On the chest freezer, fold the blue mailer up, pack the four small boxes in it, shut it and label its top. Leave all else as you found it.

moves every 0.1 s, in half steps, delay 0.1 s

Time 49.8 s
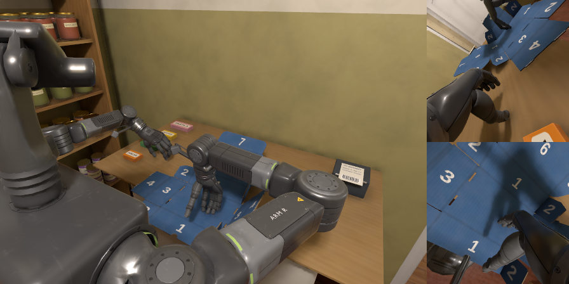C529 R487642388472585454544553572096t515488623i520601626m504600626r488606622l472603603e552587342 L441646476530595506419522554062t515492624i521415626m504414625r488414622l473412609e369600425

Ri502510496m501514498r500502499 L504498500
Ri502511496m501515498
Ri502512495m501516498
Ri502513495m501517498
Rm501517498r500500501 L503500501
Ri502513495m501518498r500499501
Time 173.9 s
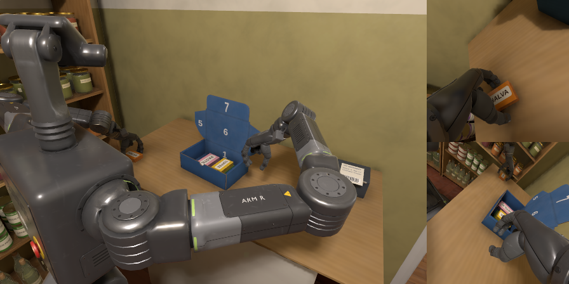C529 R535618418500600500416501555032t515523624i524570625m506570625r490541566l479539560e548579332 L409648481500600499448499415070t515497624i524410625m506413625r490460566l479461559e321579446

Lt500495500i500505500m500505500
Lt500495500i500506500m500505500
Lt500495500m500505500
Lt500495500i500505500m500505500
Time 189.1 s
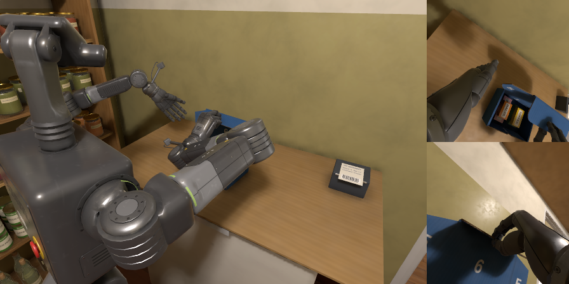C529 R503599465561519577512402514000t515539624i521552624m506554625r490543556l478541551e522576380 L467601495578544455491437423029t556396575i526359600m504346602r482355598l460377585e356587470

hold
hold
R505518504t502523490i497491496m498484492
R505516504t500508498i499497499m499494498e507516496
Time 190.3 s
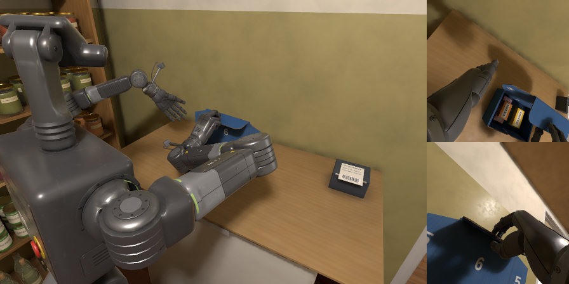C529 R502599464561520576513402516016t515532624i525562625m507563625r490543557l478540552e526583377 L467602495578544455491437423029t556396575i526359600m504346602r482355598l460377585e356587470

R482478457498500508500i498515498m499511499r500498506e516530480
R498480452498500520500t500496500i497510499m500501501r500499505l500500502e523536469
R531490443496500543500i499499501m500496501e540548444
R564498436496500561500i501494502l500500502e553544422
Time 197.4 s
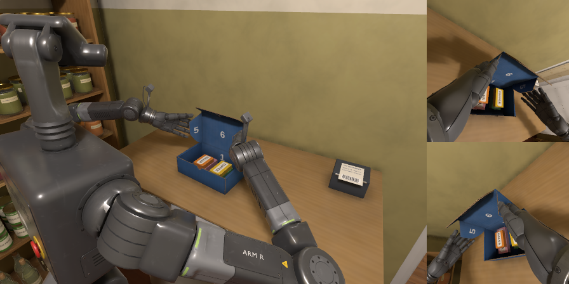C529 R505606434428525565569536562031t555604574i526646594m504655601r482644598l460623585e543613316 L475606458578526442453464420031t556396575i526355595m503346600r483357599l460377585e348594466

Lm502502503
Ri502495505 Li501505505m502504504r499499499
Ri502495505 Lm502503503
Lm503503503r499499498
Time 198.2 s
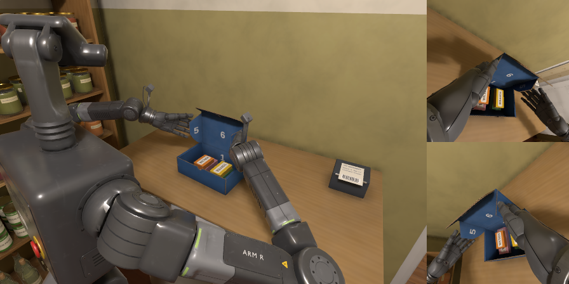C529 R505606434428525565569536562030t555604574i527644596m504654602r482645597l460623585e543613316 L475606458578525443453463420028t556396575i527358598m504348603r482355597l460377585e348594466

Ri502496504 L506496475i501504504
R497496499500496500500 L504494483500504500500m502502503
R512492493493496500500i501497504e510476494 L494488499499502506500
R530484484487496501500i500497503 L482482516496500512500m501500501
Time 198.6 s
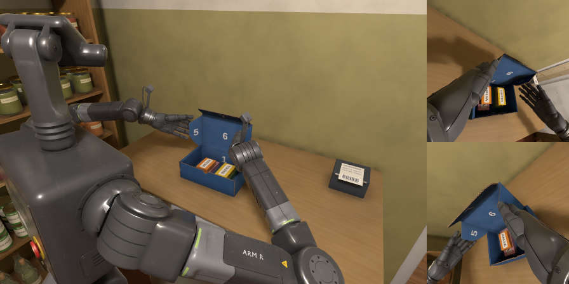C529 R504606434428525564569537563028t555604574i528642598m505653603r482645597l460623585e543613316 L475606455577526442453463420027t556396575i526359599m505350605r482355597l460377585e349595466

R550474471478494502500i500499502m499500499 L465472534492498521500m500498498
R562468464473492503500i499500500 L453466546489498528500i500500501m499497496
R567466463471490499500i500501499m499501499 L455466552497502530500i500496497m498497497
R565470469476486492500i499502497 L465470553507510526500i499496496
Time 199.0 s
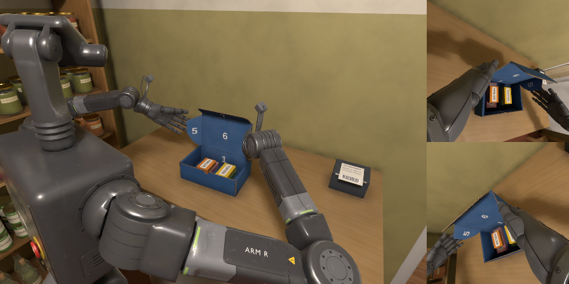C529 R514602428425533557566547559027t555604574i527640601m504653602r482645597l460623585e546604313 L468601462574534442460452422027t556396575i527360601m505348603r482355597l460377585e346590465

R561476488485474476500i499503496 L482478554524524520500
R557482504494464461500 L496484554540538515500
R552488519503454451500 L505490553550546511500i500499499m500500499
R552492522506450445500 L510492553554550511500m500499499
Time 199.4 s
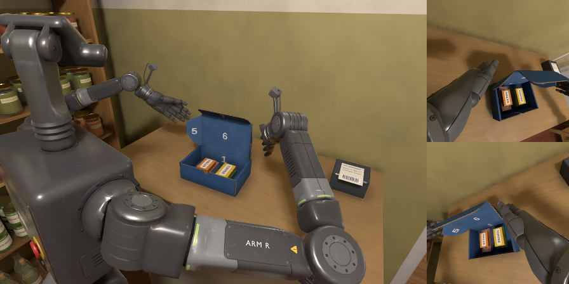C529 R526598426424552540563541566029t555604574i526643597m504654602r482645597l460623585e548598317 L465598472557554438452461421029t556396575i527357597m504347602r482355597l460377585e350588468

R548492524507448444500 L510490550556550510500m500500499e552490519
R547490522508448441500 L509490549557550509500e551484518
R547490522508448441500 L508490547556552507500
R544494522508448441500 L508494547555552508500
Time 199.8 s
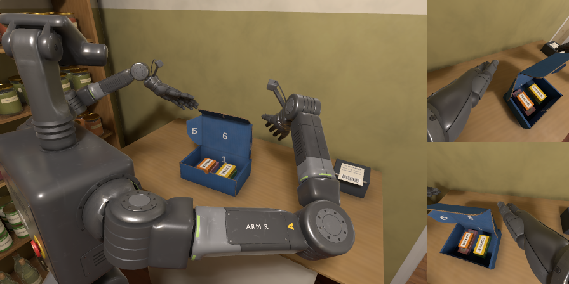C529 R536598430439577517546517587029t555604574i526643597m504654602r482645597l460623585e548594328 L466598483533579448428485432030t556396575i527357597m504347602r482355597l460377585e360586471

R544494522509448443500 L508494547556550510500
R544494522509448443500 L507494545556550510500
R545494519509448443500 L506494543555550508500
R541494517508452445500 L506494539552546508500
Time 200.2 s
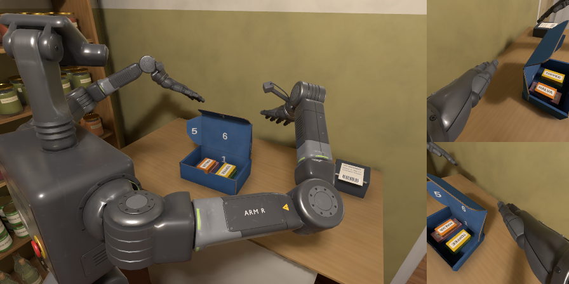C529 R547598434468595505515500599029t555604574i526643597m504654602r482645597l460623585e547589338 L467597494513595472409500458030t556396575i527357597m504347602r482355597l460377585e369584474

R524496508504470465500 L501496525534528505500
R508498502502486485500 L501496509515512502500
R501498497
hold
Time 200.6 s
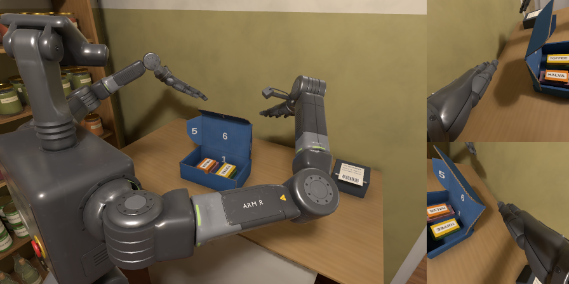C529 R552598436487599503496496600029t555604574i526643597m504654602r482645597l460623585e546586343 L467597499507599489403504474030t556396575i527357597m504347602r482355597l460377585e374582474

hold
hold
hold
R498496497
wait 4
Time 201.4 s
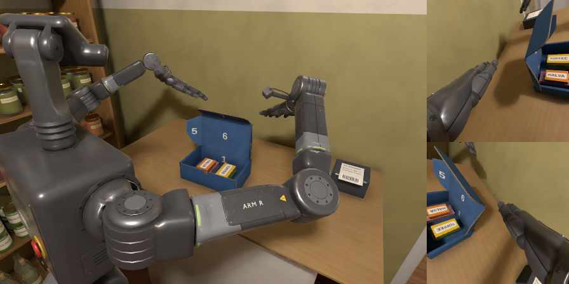C529 R552597436487599504496496600029t555604574i526643597m504654602r482645597l460623585e546586343 L467597499507599489403504474030t556396575i527357597m504347602r482355597l460377585e374582474

Lt512510505i499506506m500503503r500501501
Lt523535522i497514514m500514513r501507507l501501502
Lt512565539i495529522m500528519r503516514l504506508
Lt476587545i496530520m500537519r504522517l508513513
Lt445583530m500531511r504524515l509514513
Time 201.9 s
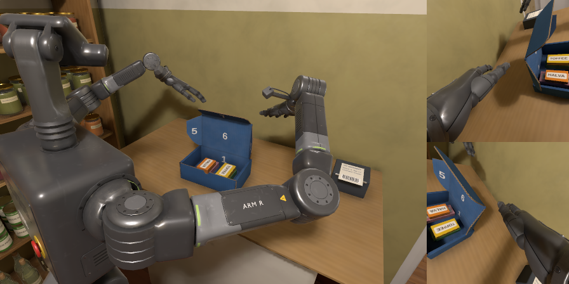C529 R552597436487599504496496600029t555604574i526643597m504654602r482645597l460623585e546586343 L467597499507599489403504474046t576426594i524371611m504360614r483362604l461379587e374582474

Lt447555511i499512506m500520505r502517509l507509508
Lt470529498r501516506
Lt489512497l502504503
Lt494505498
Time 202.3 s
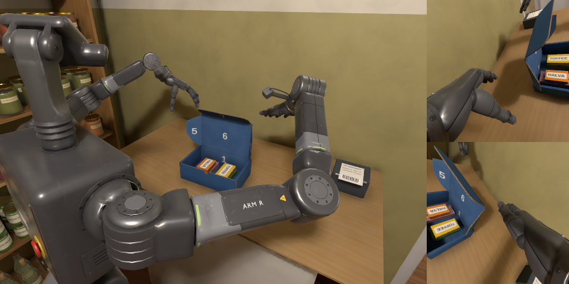C529 R552597436487599504496496600029t555604574i526643597m504654602r482645597l460623585e546586343 L467597499507599489403504474096t521508625i521393624m504393625r487387619l471393600e374582474

hold
Rt512490505i499495506m500497503r500499501 Lt497500500
Rt523464522i497484516m500486512r501494507l501499502
Rt512435540i496475521m500472519r503483514l504494508
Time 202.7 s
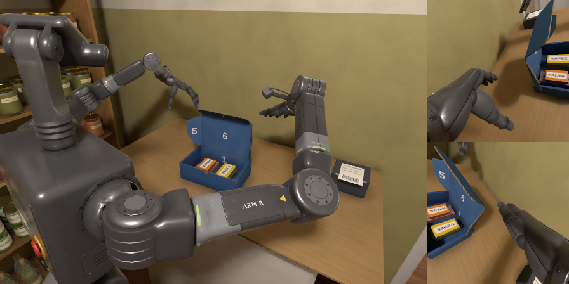C529 R552597436487599504496496600030t557602575i526642598m504653602r482645598l460623585e546586343 L467597499507599489403504474096t516513623i521394624m504394625r487393621l472395602e374582474

Rt476413545i496469521m500465517r504478517l508487514
Rt445417530m500472511r504477514l509486513
Rt446444511i498487506m500482505r502484508l507491508
Rt471471499i499495502m500489503r501484506l504494504
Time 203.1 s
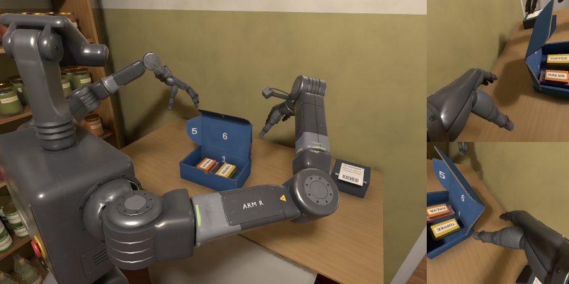C529 R551597436487599504496496600082t550516625i522611622m504617623r486622615l468611598e546586343 L467597499507599489403504474096t515512623i521394624m504394625r487393621l472395602e374582474

Rt490489497m500494501
R499498498t494503500i500497501m500494500r500491502l501496503 L500498496t500497501i500503501m500503500r500505500l500503502
R497502502500498500500t495512501i500491501m500490500r500489501l501495503 L505502490500498500500t500491501i500509501m500509500r500510500l500507504
R493504507t496515501i500488501m500488500r500487500l501492504 L508504483t500489501i500511501m500512500r500513500l501509505
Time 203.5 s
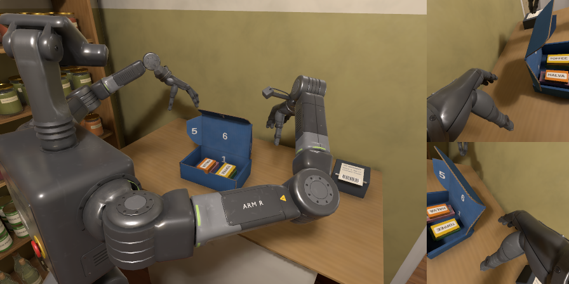C529 R552597436487599504496496600096t519490624i521605625m504606625r487606621l472602604e546586343 L467597499507599489403504474096t515512623i521395624m504394625r487394621l472396602e374582474

R490506511500496500500t499512500i500489500m500488500r500487500l501491504 L512506481498496501500t500488501i500512500m500512500r500513500l501509504
R490506511500496500500t500510500i500490500m500488500r500488500l500490504 L513506480498496501500t500488500i500511500m500512500r500513500l501510504
R490508511498494501500t500511500i500489500m500488500r500487500l500490502 L512506478500494500500t500488500i500511500m500512500r500513500l500508503
R492506510t500505500i500489500m500488500r500488500 L512506478500494500500t500489500i500511500m500512500r500511500l500509501
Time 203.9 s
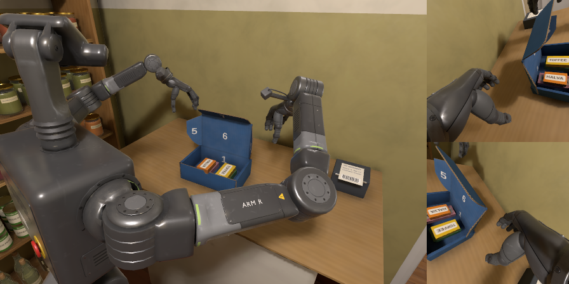C529 R550599438487599503494496600070t515506625i521590626m504591625r487591621l473592608e545586345 L469599496507599488404504472073t515498625i521410626m504409625r487411621l473407608e374583474

R492506510500494500500t500504500i500491500m500495500r500495500l500495500 L512506478t500499500i500499500m499500500r500503500l500506500
R490504511t500502500i500496500m499495500r500496500l500496500 L513506480498496501500t500490499i500504499m500502499r500503500l500506499e506494501
R490506511500494500500i500498500l500496500e496496512 L513506480500496500500t500499500i500503500m500503500l499500500e506494501
R492506510t500503500m500497500 L513504480500494500500t500496500l500503500
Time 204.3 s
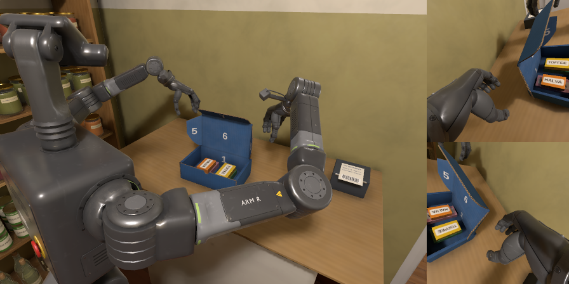C529 R549600441487599502490497599052t515513625i521578626m504581625r487580621l472583609e544587347 L472601492507599488405503469058t515489625i521416626m504416625r487420621l473417609e375583475

R492504510500496500500i500498500m500499500 L512504478i500501500m500501500
R492508510498496501500t500507499i500495499m500498499 L512506478498496501500t500487498i500506499m500502499
R490508511498494501500t500501500i501500500m500499500 L511506479498496501500t500499500i500501500m500502500
R490506511i500501500 L511506479501494502500t500493499i500505500m500504500
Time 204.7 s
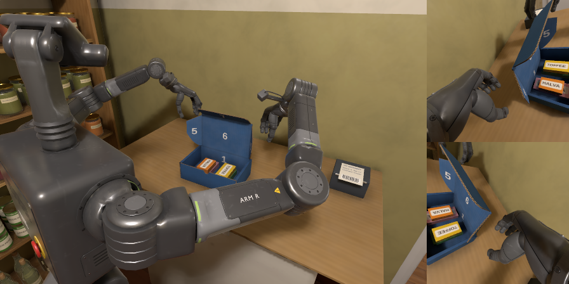C529 R547602443486599501488497599046t515516625i521576626m504578625r487578621l473581609e544586350 L474602488507599488406503466047t515483624i521422625m504420625r487422621l473420609e376583475

R492506510500496500500 L511506479501494502500t500505501i500498501m500501501
R491506508500496500500t500499500i500501500 L513506480i500499500
R489506509500494500500 L513506480500496500500m500499500
R487506510500494500500 L515506479500496500500
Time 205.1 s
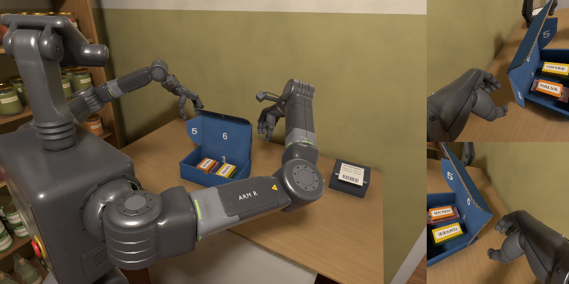C529 R545604445486599500484498599046t515516625i521577626m504577625r487578621l473581609e542587352 L477603485507599489407502463044t515482624i521423626m504423626r487422621l473420609e378583475

R481502512500494500500 L520504478
R475500513501494497500 L524500478500504500500
R468498513501492497500 L530498476500506500500
R464498513502492499500 L532498475502508499500
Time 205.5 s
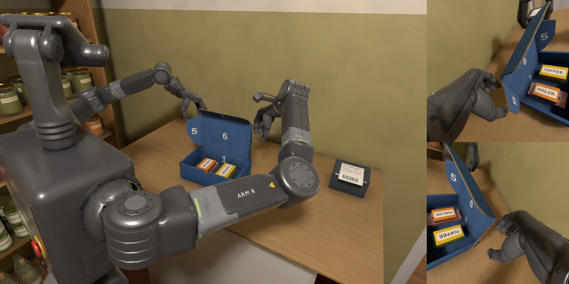C529 R542605448486599499480498598046t515516625i521578626m504577625r487578621l473581609e541587355 L481605481507599488408502462046t515484625i521423625m504422625r487422621l473420609e381584475

R462498514502492499500 L533498477503508501500
R462498514502492499500 L533498477503508501500
R464498513502492499500 L535496476502508499500
R465500508503492498500 L530498472505508497500
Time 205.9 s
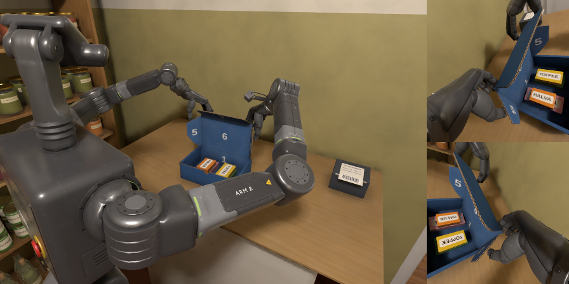C529 R535605451488599499475498597046t515516625i521578626m504577625r487578621l473581609e540587358 L487605477506599489406502467048t514485625i521423625m504422625r487422621l473420609e387583475

R468504494513492494500 L515504467511508491500
R474510476522492493500 L498510463519508486500t503496499
R477516463530492491500 L486516459523508481500t504494499e456514501
R476518458532492492500t502503500e525548423 L482518457527508479500
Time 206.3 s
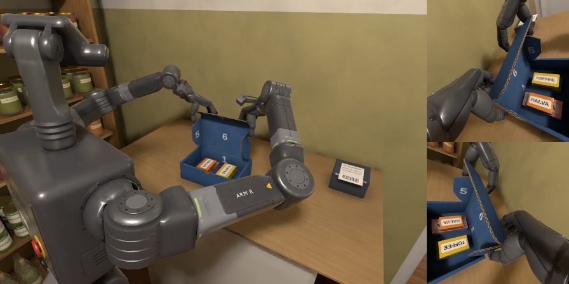C529 R529606451491599506469492595048t514514625i521578626m504577625r487578621l473581609e541591355 L490606472510599495404508473051t513488624i521423625m504422625r487422621l473420609e388585475

R478520457532492492500 L480522456527508479500t504493500
R479522459532492492500 L480524456527508479500t504494500
R480528461534494490500t503503500 L480530461527506479500t504494500
R481532462534494490500 L481534462527506476500t504495500
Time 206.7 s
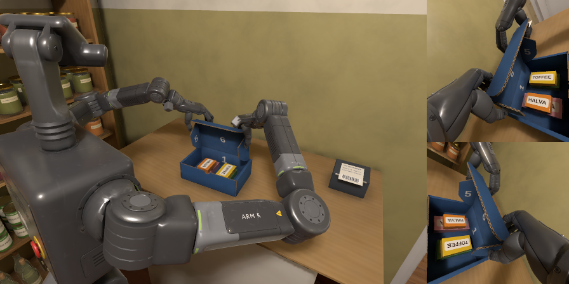C529 R525609444496596527463474589048t514515625i521578626m504577625r487578621l473581609e545600340 L487609465524596512405526481047t514485624i521423625m504422625r487422621l473420609e379588475

R482536464534494490500 L482536464527506476500t504495500
R484536467534494490500t502503500 L482534467527506476500
R487536472531494490500t502504499 L485534472525506480500
R490534476530494491500i500499500 L488534477523506481500
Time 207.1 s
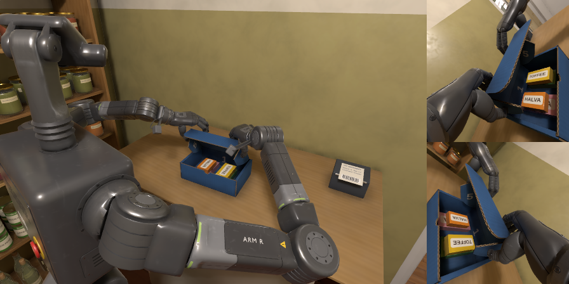C529 R522615438501587548457457579048t515515625i521578626m504577625r487578621l473581609e544610325 L484615459539588528410543491046t516484624i521422625m504422625r487422621l473420609e371596473

R492534479528494492500 L490536480523506481500
R494532483525496491500t501502500i500498500 L489534483523506483500t502497501
R496522490t500502500 L494522487
L499508494
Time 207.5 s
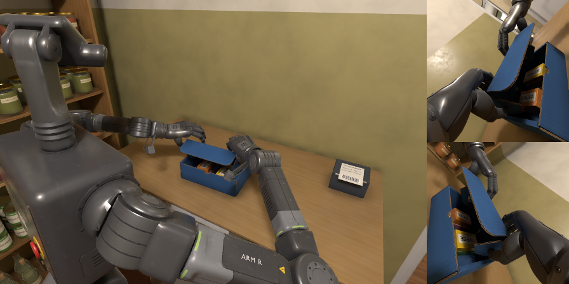C529 R520621435504577564452445568046t516517624i521579626m504577625r487578621l473581609e542617314 L482621456551577539416554502046t516483624i521422625m504422625r487422621l473420609e365605470

Lt501497500
R503502501500500500500i500498499 Lt501497500
Rt499502500
R500500500
